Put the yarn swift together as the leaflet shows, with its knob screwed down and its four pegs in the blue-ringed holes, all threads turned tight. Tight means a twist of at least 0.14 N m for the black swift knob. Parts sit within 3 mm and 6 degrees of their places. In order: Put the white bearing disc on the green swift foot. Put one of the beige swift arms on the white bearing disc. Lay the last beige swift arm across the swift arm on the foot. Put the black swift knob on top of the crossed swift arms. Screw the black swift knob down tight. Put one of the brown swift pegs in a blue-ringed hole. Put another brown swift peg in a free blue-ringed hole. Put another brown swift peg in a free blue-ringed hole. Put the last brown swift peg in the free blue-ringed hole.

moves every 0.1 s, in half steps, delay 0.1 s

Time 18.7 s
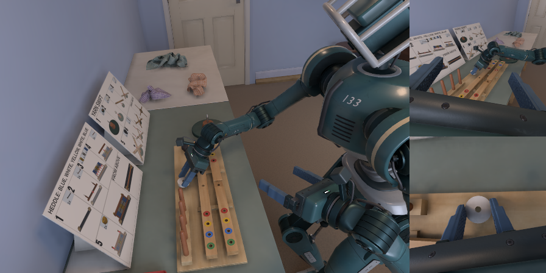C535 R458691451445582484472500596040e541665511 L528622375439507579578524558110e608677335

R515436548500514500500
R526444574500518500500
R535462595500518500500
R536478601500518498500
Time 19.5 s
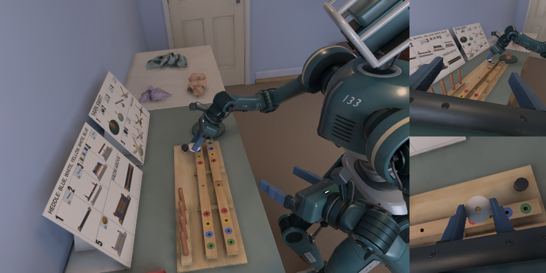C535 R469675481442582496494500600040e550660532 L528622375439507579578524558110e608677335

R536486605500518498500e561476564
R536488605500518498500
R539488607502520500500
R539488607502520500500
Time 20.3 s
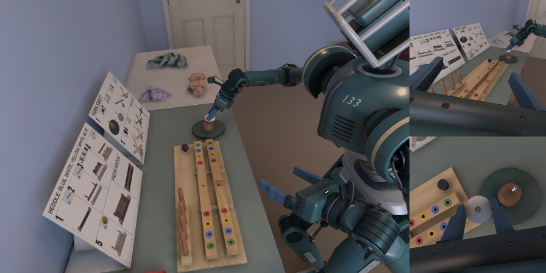C535 R487669528443581513523500597040e578644557 L528622375439507579578524558110e608677335

R523520565500512498500
R513528536500508500500
R505520515
hold
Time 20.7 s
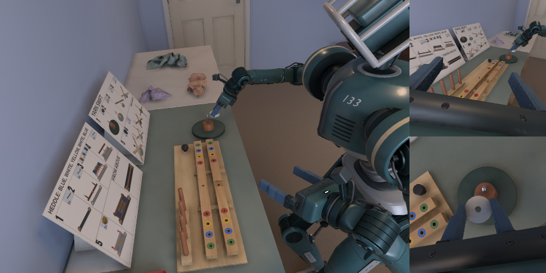C535 R491673539445582517530500595040e589644558 L528622375439507579578524558110e608677334

hold
hold
R482494512
R463490521
R458492526
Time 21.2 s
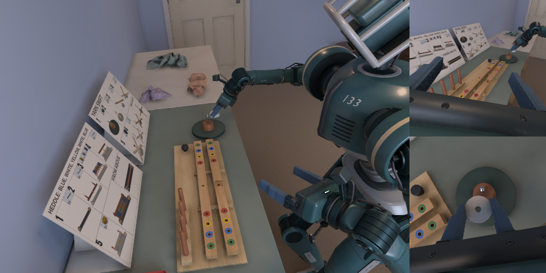C535 R491673540445582517530500595040e588644558 L528622375439507579578524558110e608677334

R464500523
R476512515
R491520506
R498522500
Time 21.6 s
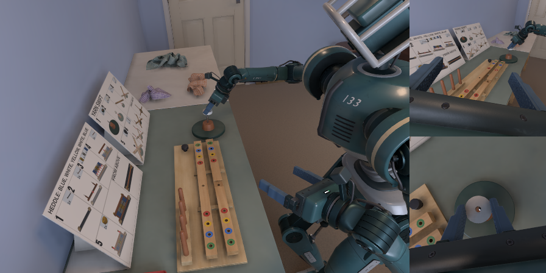C535 R482673545445582517530500595040e583641559 L528622375439507579578524558110e608677334

R500518500
hold
hold
hold
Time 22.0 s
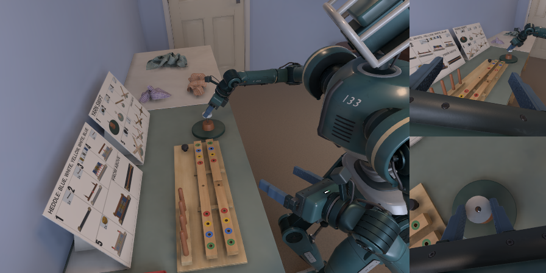C535 R482676545445582517530500595040e583643558 L528622375439507579578524558110e608677334

R500514500
R500528500
R502536500
R502536500
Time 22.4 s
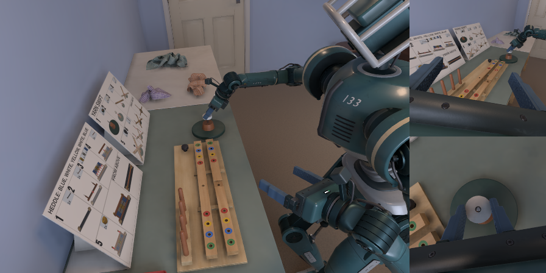C535 R482680545445582517530500595040e584644558 L528622375439507579578524558110e608677334

R502528498
R502520498
R502512498
hold
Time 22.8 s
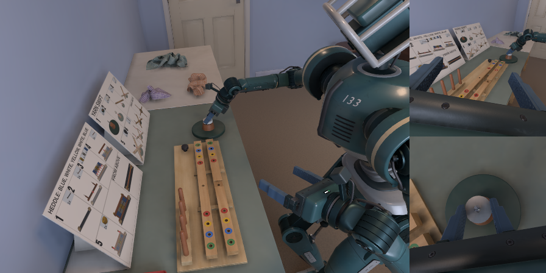C535 R482685545445582518530500595040e585647557 L528622375439507579578524558110e608677334

hold
hold
R502500498500500500519
hold
hold
